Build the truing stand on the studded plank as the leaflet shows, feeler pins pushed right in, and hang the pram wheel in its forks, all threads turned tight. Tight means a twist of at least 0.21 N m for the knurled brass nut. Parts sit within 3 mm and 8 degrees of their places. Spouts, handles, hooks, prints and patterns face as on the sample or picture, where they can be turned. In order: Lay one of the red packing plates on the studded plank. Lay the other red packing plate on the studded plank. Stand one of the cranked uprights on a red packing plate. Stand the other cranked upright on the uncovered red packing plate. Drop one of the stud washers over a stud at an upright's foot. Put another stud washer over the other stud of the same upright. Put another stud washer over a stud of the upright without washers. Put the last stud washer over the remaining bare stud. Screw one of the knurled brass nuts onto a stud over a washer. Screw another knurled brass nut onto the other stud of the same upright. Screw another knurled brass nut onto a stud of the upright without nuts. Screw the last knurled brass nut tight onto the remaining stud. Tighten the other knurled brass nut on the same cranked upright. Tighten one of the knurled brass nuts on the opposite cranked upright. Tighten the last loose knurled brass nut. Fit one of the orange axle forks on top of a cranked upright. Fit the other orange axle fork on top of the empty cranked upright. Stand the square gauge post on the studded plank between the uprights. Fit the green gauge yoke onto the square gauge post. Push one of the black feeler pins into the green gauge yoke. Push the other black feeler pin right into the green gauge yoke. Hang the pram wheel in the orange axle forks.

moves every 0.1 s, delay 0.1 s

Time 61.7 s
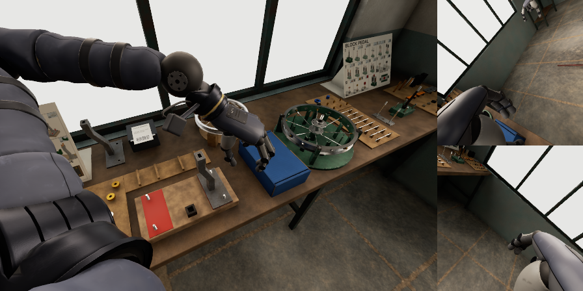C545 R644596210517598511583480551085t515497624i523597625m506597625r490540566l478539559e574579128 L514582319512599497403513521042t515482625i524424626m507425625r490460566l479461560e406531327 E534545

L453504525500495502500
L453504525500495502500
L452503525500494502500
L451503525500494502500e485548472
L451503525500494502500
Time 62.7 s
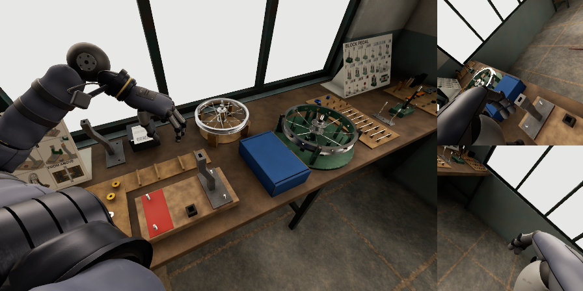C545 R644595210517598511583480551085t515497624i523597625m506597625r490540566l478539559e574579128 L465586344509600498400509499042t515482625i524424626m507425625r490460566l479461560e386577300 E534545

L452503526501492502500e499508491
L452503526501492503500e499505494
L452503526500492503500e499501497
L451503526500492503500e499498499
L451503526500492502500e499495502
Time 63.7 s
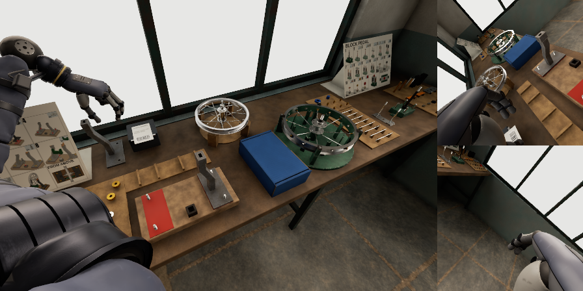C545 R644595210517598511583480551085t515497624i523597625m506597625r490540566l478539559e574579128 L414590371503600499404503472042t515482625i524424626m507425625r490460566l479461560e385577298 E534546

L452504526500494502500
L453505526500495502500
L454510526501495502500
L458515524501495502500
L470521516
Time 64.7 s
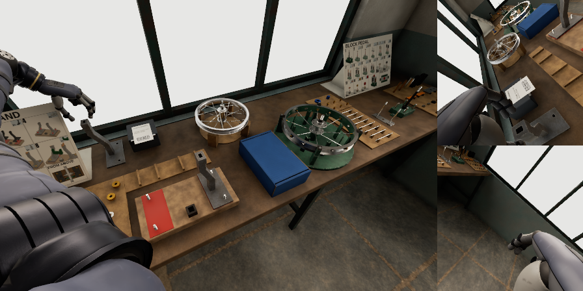C545 R644595210517598511583479551085t515497624i523597625m506597625r490540566l478539559e574579128 L380603388500600500409500459042t515482625i524424626m507425625r490460566l479461560e389560311 E534545

hold
L500502500
L501512501
L501523501
L500523501
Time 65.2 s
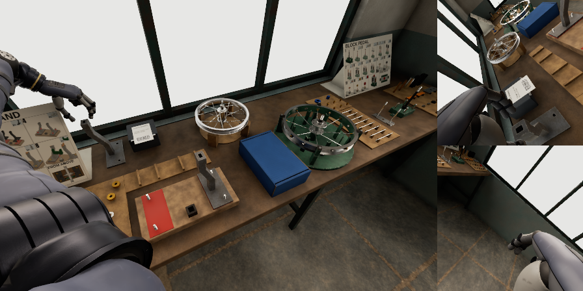C545 R644595210517598511583480551085t515497624i523597625m506597625r490540566l478539559e574579128 L380604389500600500409500459042t515482625i524424626m507425625r490460566l479461560e389560312 E534545

L499517500
L500508500
hold
hold
hold
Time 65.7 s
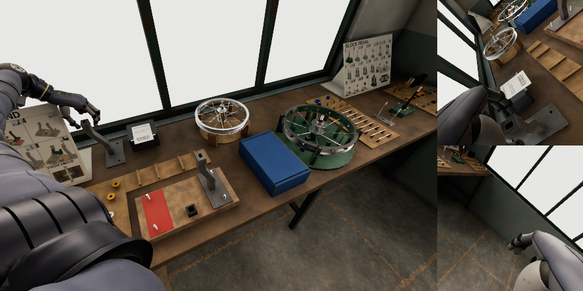C545 R644595210517598511583480551085t515497624i523597625m506597625r490540566l478539559e574579128 L380612389500600500409500459042t515482625i524424626m507425625r490460566l479461560e389561312 E534545

Lt500495500i500505500m500505500
Li500506500
Lt500495500i500506500m500505500
Lt500495500i500506500m500505500
Lt500496500i500506500m500505500
Lt500495500i500506500m500505500
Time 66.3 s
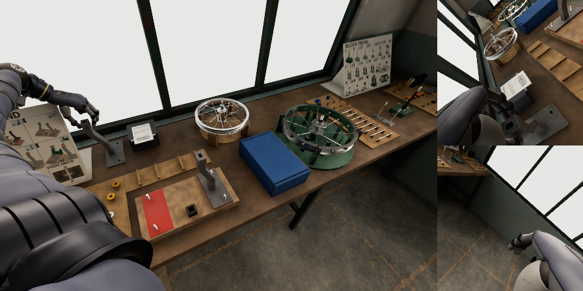C545 R644595210517598511583480551085t515497624i523597625m506597625r490540566l478539559e574579128 L380612389500600500409500459029t515476625i524432626m507431625r490460566l479461560e389561312 E534545

Lt500500499i500506500m500505500
Li500506500m500505500
Lt500501500i500501500m500506500
Lm500506499
Lt500495500i499505499m500502499
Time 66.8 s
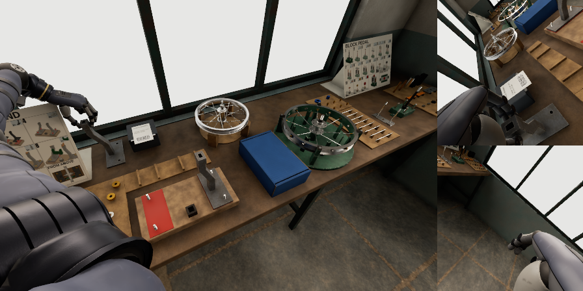C545 R644595210517598511583480551085t515497624i523597625m506597625r490540566l478539559e574579128 L380612389500600500409500459022t515476624i524439626m507439626r490460566l479461560e389561312 E534545

Lt501485496i499509497m499505497r500500498l500499498
Lt502477493i498512496m499508495r500500497l501500497
Lt502476492i498512495m499510495l501499497
Lt502478493r500500497l501499497
Lr500500497
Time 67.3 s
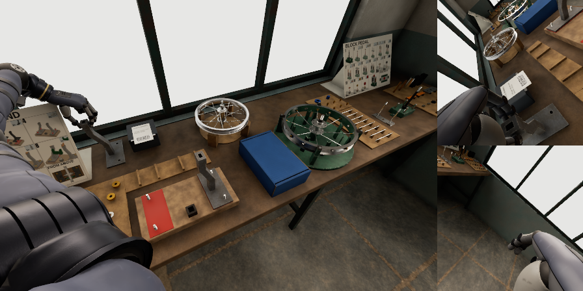C545 R644595210517598511583480551085t515497624i523597625m506597625r490540566l478539559e574579128 L380612389500600500409500459019t515473624i524440626m506440625r490460563l479461557e389561312 E534545

Lr500500497l500500498
Lr500500497l500500498
hold
L500498500r500499497l500499498
L500490500
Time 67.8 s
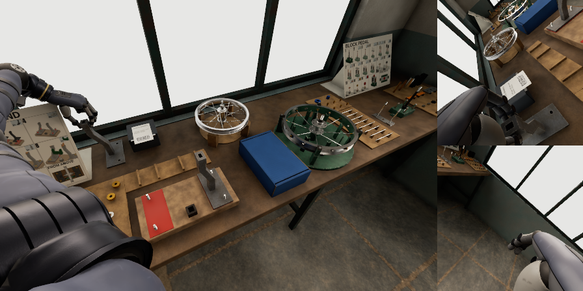C545 R644595210517598511583480551085t515497624i523597625m506597625r490540566l478539559e574579128 L380612389500600500409500459019t515473624i524440625m506440625r490460559l479460553e389561312 E534545

L500480500
L501474500i497513496r499499499l500499499
L501474499
L501481499
L501491500r500499499l500500499
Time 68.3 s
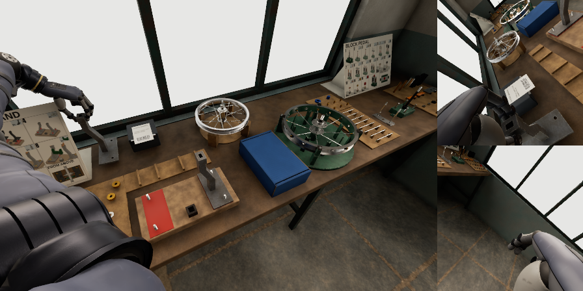C545 R644595210517598511583479551085t515497624i523597625m506597625r490540566l478539559e575579128 L380604389500600500409500459019t514473624i524440626m506439625r490458557l478458552e389560312 E534545

hold
hold
hold
hold
L501497499
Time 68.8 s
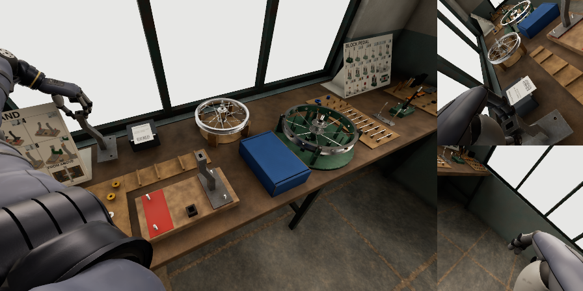C546 R644595210517598511583480551085t515497624i523597625m506597625r490540566l478539559e575579128 L380602389500600500409500459019t514473624i524440626m506439625r490457556l478458551e389560312 E534545

L501497499
hold
hold
R501498499 L501495499e499495498
R501492499e500492500 L501489499e499489499
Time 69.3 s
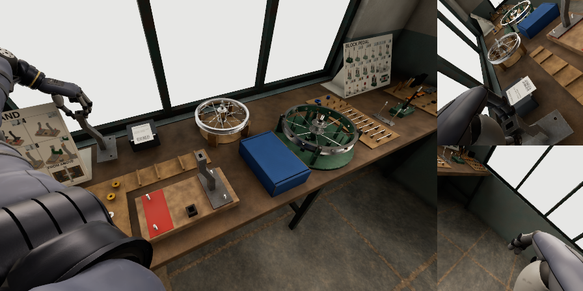C546 R644595210517598511583479551085t515497624i523597625m506597625r490540566l478539559e575579128 L380602388500600500409500459019t514473624i524440626m506439625r490457556l478458551e389560312 E534545

R500484499e500484500 L501481500e500483500
R500477499e501479500 L501474500e500479501
R501474499e502477500 L500472499e500478501
R501477500e502478500 L500474499e500478500
R500481500e500480500 L500478499e500480500
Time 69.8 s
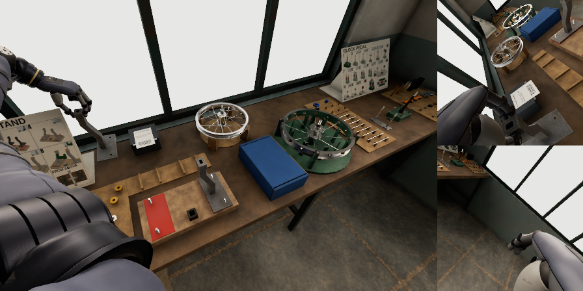C546 R644593210517598511583479551085t515497624i523597625m506597625r490540566l478539559e575578128 L380600389500600500409500459019t514473624i524440626m506439625r490457556l478458551e389559312 E534545

R500482499e499481500 L501480499e500480500
R501481499e499481500 L501479500e500480500
R501485499e498481500 L501483500e500481500
Re497488500 L500490499e500487499
L500496499
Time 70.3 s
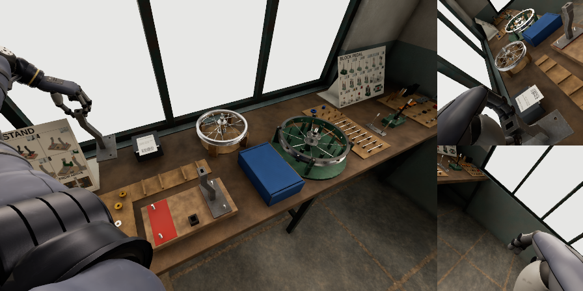C545 R645594210517598511583479551085t515497624i523597625m506597625r490540566l478539559e575578128 L380601389500600500409500459019t514473624i524440626m506439625r490457556l478458551e389559312 E534545

hold
hold
hold
L515497500500506500500
L529497501500514500500
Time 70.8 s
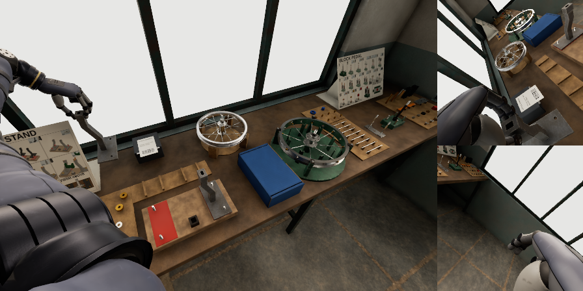C546 R644596210517598511583479551085t515497624i523597625m506597625r490540566l478539559e574579128 L380602388500600500409500459019t514473624i524440626m506439625r490457556l478458551e389559311 E534545

L539497499500522500500
R501500500 L542497495500526499500
L539498489500528499500
L534498485500528499500
L530498483500528499500
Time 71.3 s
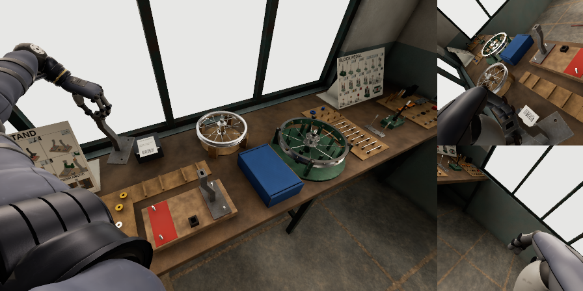C546 R644595210517598511583480551085t515497624i523597625m506597625r490540566l478539559e574579128 L399602387500600500400500497019t514473624i523440626m506439626r490457556l478458551e390556314 E534545

L528498482500528499500
L526498481500528500500
L524497480500528500500
L522497479500528499500
L520498479500528499500
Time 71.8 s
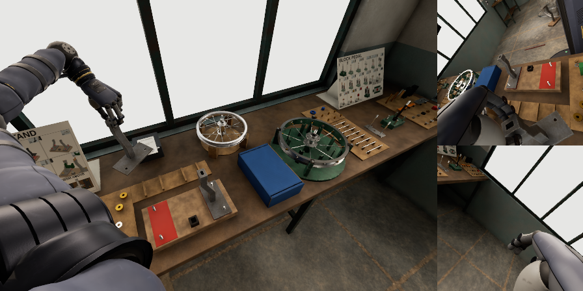C546 R644595210517598511583480551085t515497624i523597625m506597625r490540566l478539559e574579128 L413602377500600500412500547019t514473624i523440626m506439626r490457556l478458551e391554315 E534545

L519498479500528499500
L518498478499528500500
L518498478499528500500
L518497479500528500500
L517497481500526499500
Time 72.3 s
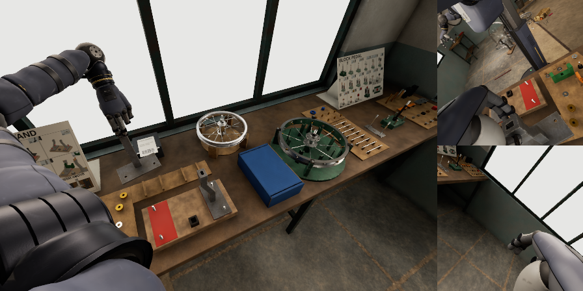C546 R644595210517598511583480551085t515497624i523597625m506597625r490540566l478539559e574579128 L423602366500600500447500585019t514473624i523440626m506439626r490457556l478458551e392553316 E534545

L516498482500524499500
L516499482499523500500
Re500501500 L515498482499523500500e503490503
L515498482500523500500e504487503
L517497481500525499500e504485504
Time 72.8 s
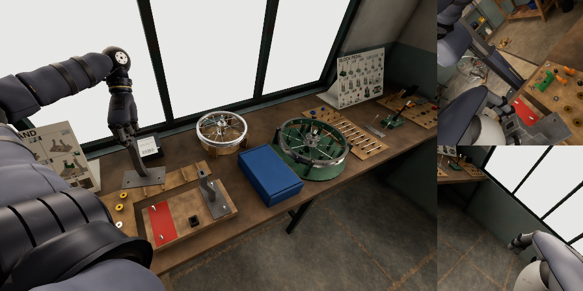C545 R644595210517598511583479551085t515497624i523597625m506597625r490540566l478539559e574579128 L432602357500600499491501600019t514473624i523440626m506439626r490457556l478458551e393551317 E534545

L519498478499527499500
L520499477499528500500
L520498477500528500500e511473507
L521498477500528499500e516464508
L522498475500527499500i498514494e518466508
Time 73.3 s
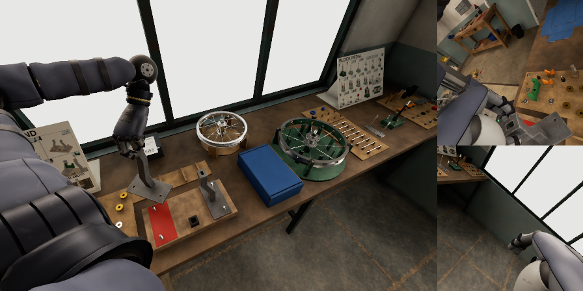C545 R644595210517598511583479551085t515497624i523597625m506597625r490540566l478539559e574579128 L442602345500600499539501592019t514473624i523440626m506439626r490457556l478458551e396541320 E534545

L523500473499527500500
L524502472499528500500
L526506470500528499500
L526512470500526499500
L519520478500520500500
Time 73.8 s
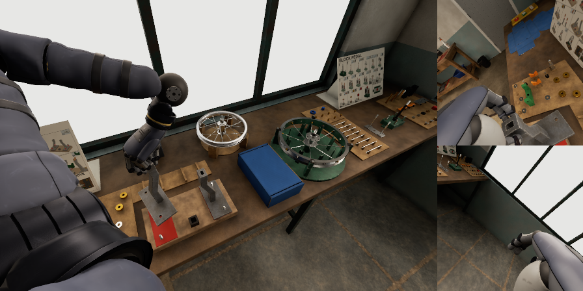C545 R644595210517598511583480551085t515497624i523597625m506597625r490540566l478539559e575579128 L454604331500600499580500560019t514473624i524440626m506439625r490457556l478458551e408525326 E534545

L511523488499512500500
L504515496499505499500
hold
hold
hold
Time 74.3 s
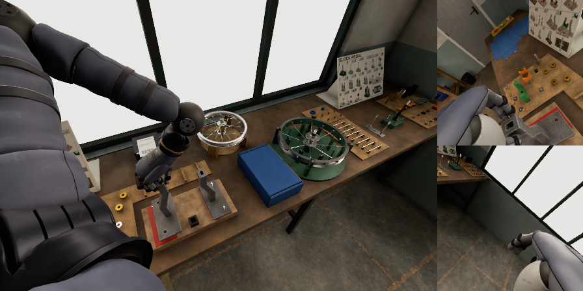C546 R644595210517598511583480551085t515497624i523597625m506597625r490540566l478539559e574579128 L460613325500600499591500542019t514473624i524440625m506439625r490457556l478458551e419523332 E534545

hold
hold
hold
L499499501
hold
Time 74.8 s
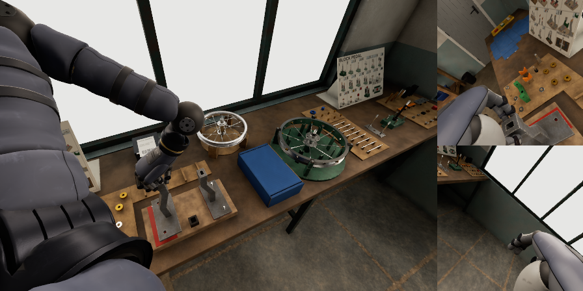C545 R644595210517598511583480551085t515497624i523597625m506597625r490540566l478539559e574579128 L459613325500600498590500543019t514473624i524440625m506439625r490457556l478458551e418523332 E534545

hold
L501498499500500501500
L501498499498500503500
L501499500496499505500
L501499501496499506500
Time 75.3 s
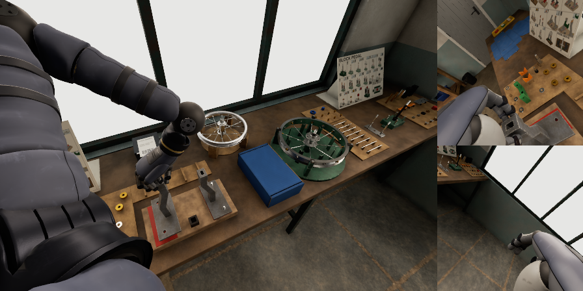C545 R644595210517598511583479551085t515497624i523597625m506597625r490540566l478539559e574579128 L459613325499600498590502543019t514473624i524440625m506439625r490457556l478458551e420523333 E534545

L502499501496499506500
hold
hold
hold
hold
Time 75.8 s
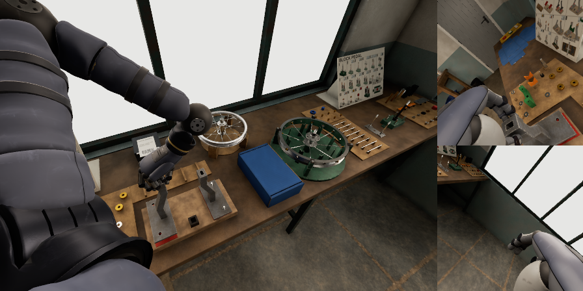C545 R644595210517598511583480551085t515497624i523597625m506597625r490540566l478539559e574579128 L460613325492599492589511544019t514473624i524440625m506439625r490457556l478458551e426522335 E534545

hold
hold
L500499499
hold
hold
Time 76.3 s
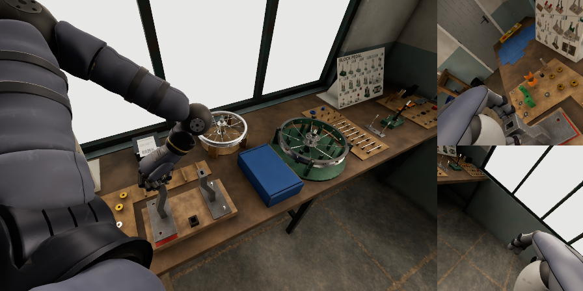C545 R644595210517598511583480551085t515497624i523597625m506597625r490540566l478539559e574579128 L460613325492599492589511544019t514473624i524440625m506439625r490457556l478458551e425522335 E534545

L500498500
hold
L500499500499499501500
L500502500500499502500
L500504500500499502500
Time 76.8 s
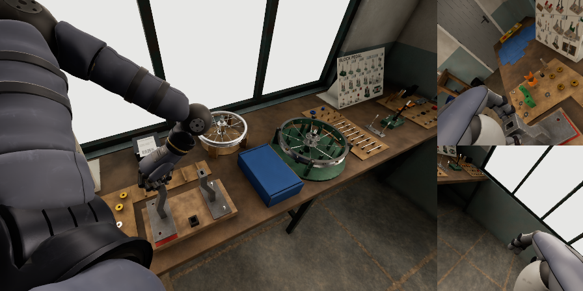C545 R644595210517598511583480551085t515497624i523597625m506597625r490540566l478539559e574579128 L459613325492599492589511544019t514473624i524440625m506439625r490457556l478458551e426522335 E534545

L500504500500499502500
L500503500
L500503500
L500503499
L500503499
